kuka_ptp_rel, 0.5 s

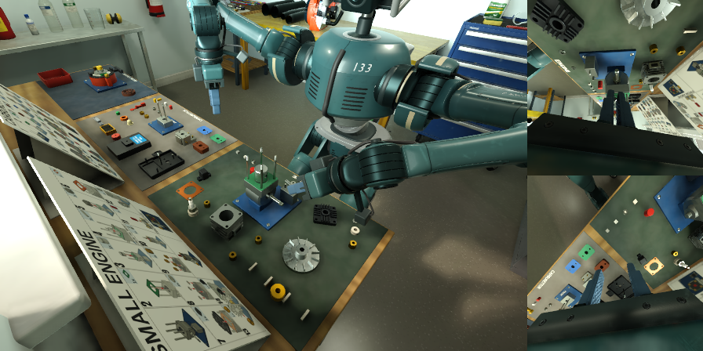R joints 136 55 -117 117 -63 89 88, 373 -232 188, 0 1 -100, 53 85 1, 42. L joints 119 52 -123 109 -37 46 103, 435 106 129, 0 -70 -71, 96 -21 21, 6. Torso joints 264. Base. Camera 791 319 528, -56 -49 -67, -67 74 2

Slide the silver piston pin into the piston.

L: PTP_REL {A1 -1.23, A2 -7.64, A3 -1.22, A4 -2.32, A5 3.94, A6 -4.64, A7 13.06}
L: GRIP(0.1)
